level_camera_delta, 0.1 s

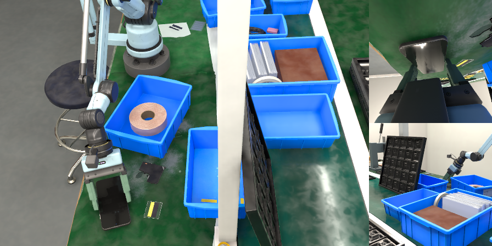R -239 909 598, 14 82 -56, 97 0 25, 72. Camera 927, -4 73 69, 100 6 0

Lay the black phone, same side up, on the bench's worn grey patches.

R500501500500500500519
